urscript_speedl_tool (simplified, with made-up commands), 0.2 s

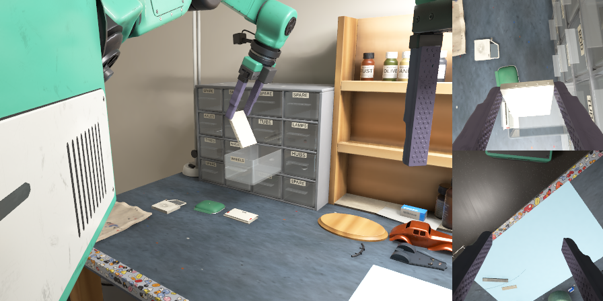R 169 80 251, 0 100 0, -11 0 99, 80. L 29 121 857, -36 89 29, 62 0 78, 60. Camera 367, -1 25 97, 100 2 0

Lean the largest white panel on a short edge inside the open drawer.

right: speedl(in_tool([0.000, 0.000, 0.000, 0.00, 0.00, 0.00]), a=5)
right: rq_move(0)
left: speedl(in_tool([-0.052, -0.006, 0.095, 0.00, 0.32, 0.01]), a=5)
left: rq_move(77)
